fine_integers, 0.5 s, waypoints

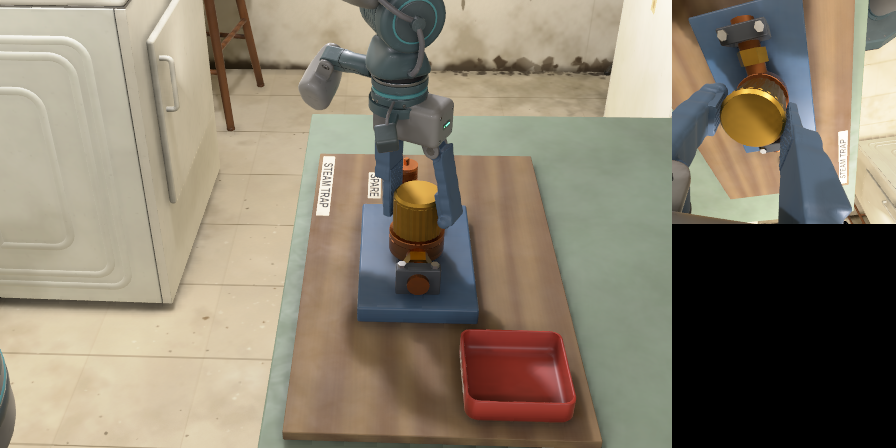R 608 267 97, 0 0 -100, -91 42 0, 61. Base. Camera 643 -634 691, -10 82 -57, 99 11 -2
60765,26716,9711,-16885,26444,28,6128,0,0,0

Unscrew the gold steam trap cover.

61198,23404,9736,-28716,12912,42,5166,21,19,-1
